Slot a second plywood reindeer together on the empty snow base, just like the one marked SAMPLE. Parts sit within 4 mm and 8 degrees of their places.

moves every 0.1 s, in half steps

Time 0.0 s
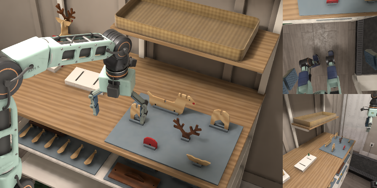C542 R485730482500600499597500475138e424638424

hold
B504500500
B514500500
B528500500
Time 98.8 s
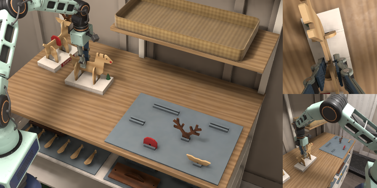C542 R440784625500600500460500409021e392676561

hold
hold
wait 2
R500486500
R500472500
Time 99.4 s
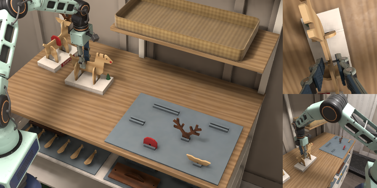C542 R440783625500600500460500409028e391676561

R498462498
R497458493
R498450479
R497446461
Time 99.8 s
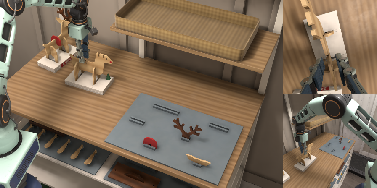C542 R439774623500600501459500409028e390670557

R504442434
R516440409
R535452394498502500500
R548466391e506452442
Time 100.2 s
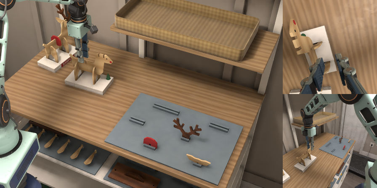C542 R443762605500600501459501409028e389657544

R562484391e516466454
R572498393498502502500
R577512400
R582520403498502500500
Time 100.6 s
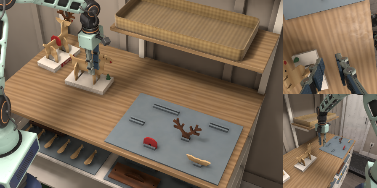C542 R455760585499600501458501409028e394651535

R581524409
R583526407498502500500
R583530411
R584534413498502500500
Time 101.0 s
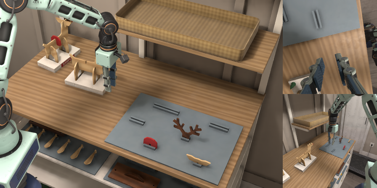C542 R474766562499600500457500410028e405652533

R586538414
R586538416500502498500
R584540417500502498500
R583542419
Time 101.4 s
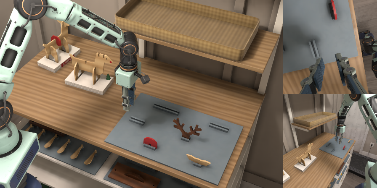C542 R493775543499600501456500410028e420658532

R583546419498502498500
R583548421
R573546430500502498500
R561542442
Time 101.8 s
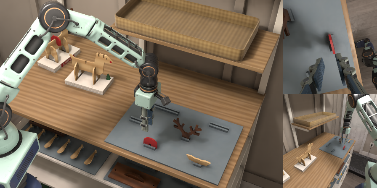C542 R510785526498600500455499411028e437667529

R541534463
R522524479
R508512491
R502504498
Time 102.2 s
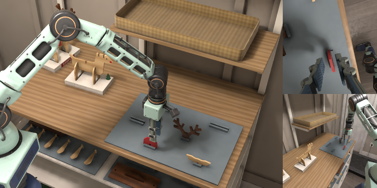C542 R516791520499600500455500411028e443672526

hold
hold
hold
hold
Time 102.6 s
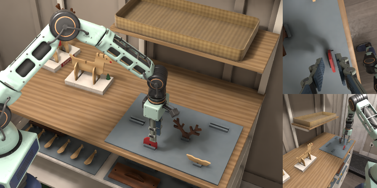C542 R516791520499600500455500411028e443672526

R500510500
R500522502
R500540502
R500550500
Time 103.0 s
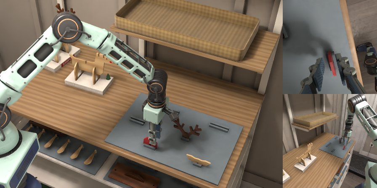C542 R516797521499600500455500411028e445675527

R500542498
R500528498
R498514500500502500500
hold
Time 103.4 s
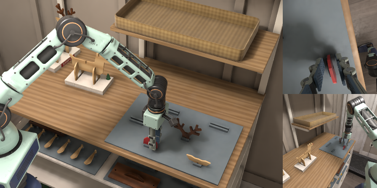C542 R516802520499600500454500411028e447678527

hold
R500500500500500500472
hold
hold
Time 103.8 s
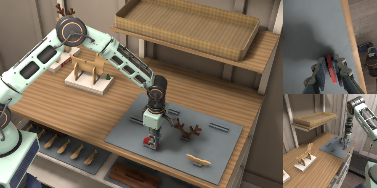C542 R516803520499600500454500411013e447678528

hold
hold
hold
R500498500
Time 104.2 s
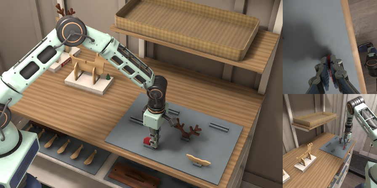C542 R516803520499600500454500411005e447678528

R500494500
R500486500
R500480500
R500478500e491494506
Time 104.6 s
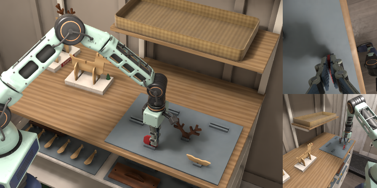C542 R516799520499600500454500411005e446677527

R500480500e493496507
R502488500e496496501
R502494500
hold
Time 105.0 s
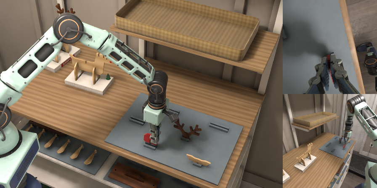C542 R516797520499600500454500411005e445676528

hold
hold
R493490507500496500500
R483480517500494500500
R467464535500488500500
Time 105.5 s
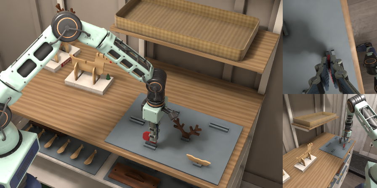C542 R514795522499600500456500410005e443674528

R454450553500482502500
R439440570498476502500
R431438579498470502500
R430440585500464500500
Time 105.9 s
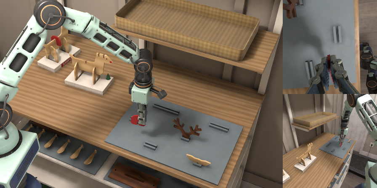C542 R502783536499600499473499404005e429664531

R430442589502460502500
R427446593500458502500
R429452593500456502500
R426454595500452502500
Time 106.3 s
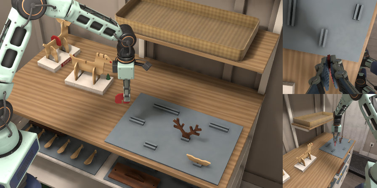C542 R489772554500600499500499400005e416656532

R427456593500452502500
R422456596502452500500
R422458596502452500500
R423460592500452502500
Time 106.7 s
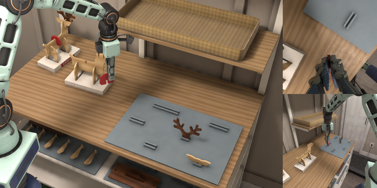C542 R470761577500600499540499408005e406652532

R425462592500452502500
R426464595502454502500
R426468599502456500500
R431482604502458500500
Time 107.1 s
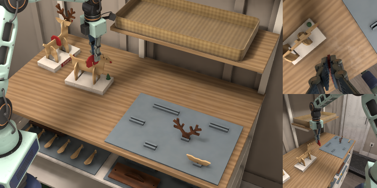C542 R454753598499600499569500428005e401653536

R436496609502460500500
R449520607500464502500
R467542598502470500500
R486564577502476500500
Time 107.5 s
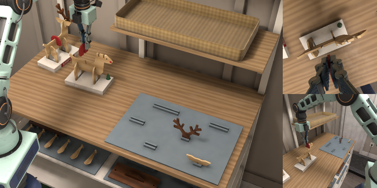C542 R443757621499600498586500449005e401663548

R499572555502480500500
R507560530504486501500
R506540513
R504516503502498500500
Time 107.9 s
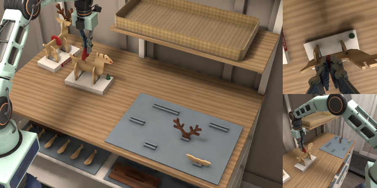C542 R444769629499600499591501459005e404672556

R502506498
hold
hold
hold
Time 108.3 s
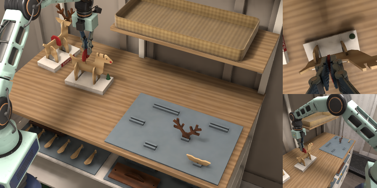C542 R444770629499600499591501459005e404673556

R500504500
R498510500500500498500
R498512500
R498510498
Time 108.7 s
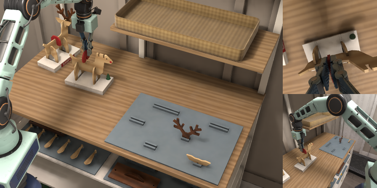C542 R444772628500600499591500459005e404673556

R500510500
R500510500
R500510500
R500510500
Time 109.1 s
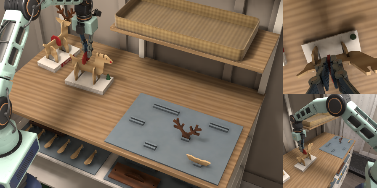C542 R444774628500600499591500459005e404673556

R500510500
R500510500
R500510500
R500512500e495506507
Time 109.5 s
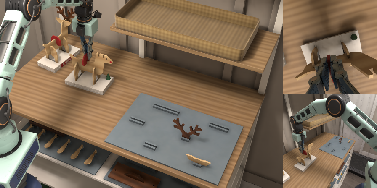C542 R444776628500600499591500459005e404674557

R500512500
R498510500
R500510500
R500510500
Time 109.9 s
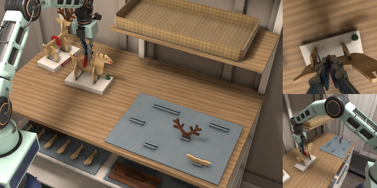C542 R444779628500600499591500459005e404675558

R500510500
R500510500
R500510500
R500510500
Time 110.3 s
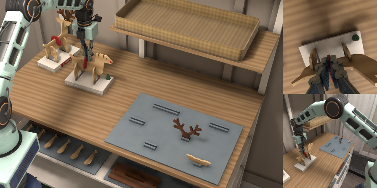C542 R443781628500600499591500459005e404676558

R500510500
hold
hold
R500500500
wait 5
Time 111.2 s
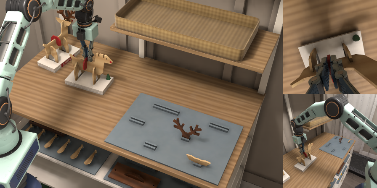C542 R443782628500600499591500459005e404676559

R498500500500500500522
hold
R500500500
hold
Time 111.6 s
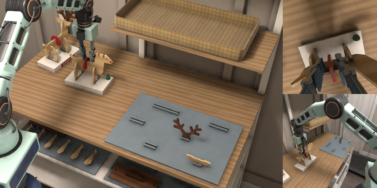C542 R443782628500600499591500459028e404676559

hold
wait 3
R500486500
R500470500
R500454502
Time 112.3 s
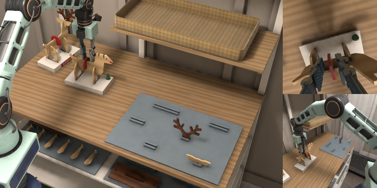C542 R443779628500600499591500459028e404675558

R498442500500502500500
R495428495500506500500
R495416485500512500500
R507414463502516498500
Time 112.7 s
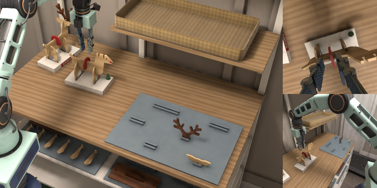C542 R443763627500600500589500455028e402668553

R523422439502518498500
R543442416502522498500
R560464401502528498500
R569486394502530498500
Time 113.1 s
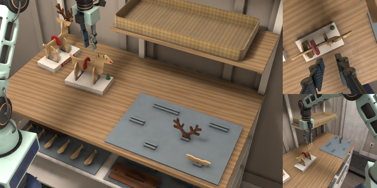C542 R451750610502600503580500440028e400655539

R571502397502530498500
R575514397501534496500
R576522402501536496500
R578526404503536496500
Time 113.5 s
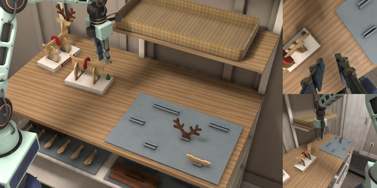C542 R467753587505600504563500422028e403650530

R581530407503536494500
R585532409501538494500
R589534410501538494500
R590532414501538492500
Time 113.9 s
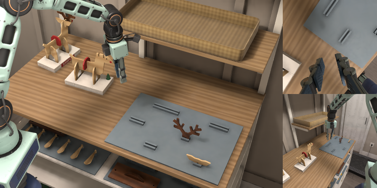C542 R485760567510599504538500408028e409650527

R591528419501538492500
R597526420501538494500
R602522427501538494500
R605522425499538492500e556540518
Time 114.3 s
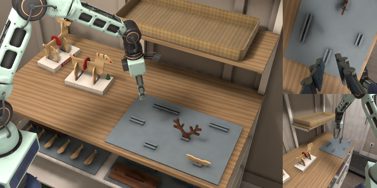C542 R506765550515599501510500401028e420655528

R603522425499536492500
R597528420499536492500
R592534417499534492500
R586544414499532494500
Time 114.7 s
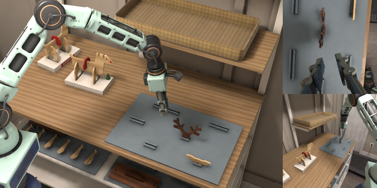C542 R527771532519598496483499401028e434665529

R582552413499530494500
R574558415499526494500
R570562415497524493500
R562562424497520493500
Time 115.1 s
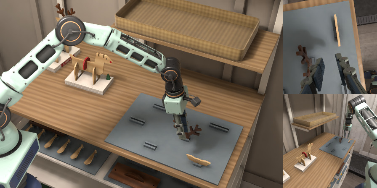C542 R543784513521597491463499407028e449679526

R550558436499516496500
R532544459501510496500
R516530480500506498500
R505514495
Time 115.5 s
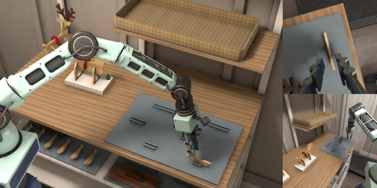C542 R551794503521597488455499411028e457688522

hold
hold
R500500500
R500502500
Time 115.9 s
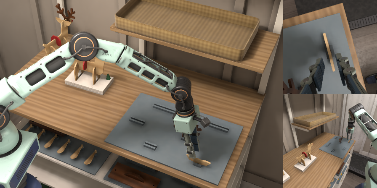C542 R551794503521597488455499411028e457689522

R498508500
R498516502
R498530502500500498500
R498540500
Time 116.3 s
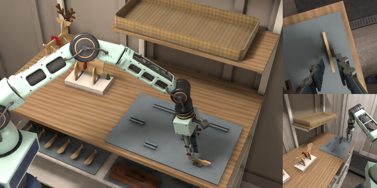C542 R551797503522597488455499411028e457690522

R498534500
R498522500
R500510500
hold
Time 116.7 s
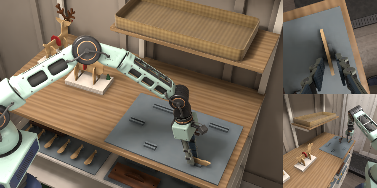C542 R550803503522597488455500411028e458693522

hold
R500500500500500500472
hold
hold
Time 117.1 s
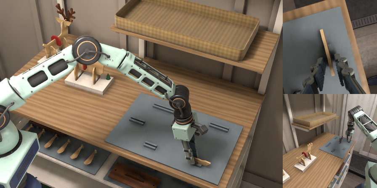C542 R551803503522597488455500411023e459693522

hold
hold
hold
R500498500
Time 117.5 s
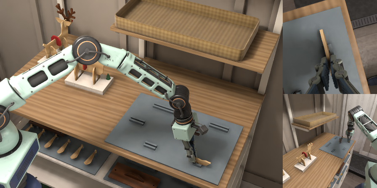C542 R551803503522597488455500411005e459693522

R500494500
R500486500
R500480500
R500476500
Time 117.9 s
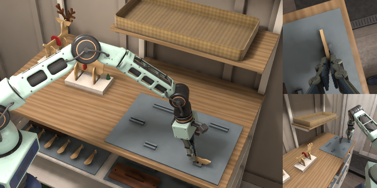C542 R551801503522597488455500411005e458691522

R500480500
R500488500
hold
hold
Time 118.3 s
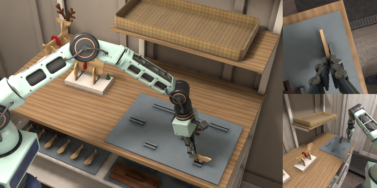C542 R551798503522597488455500411005e457690522

hold
R497488508500498500500
R491474517500496500500
R480456535500490500500
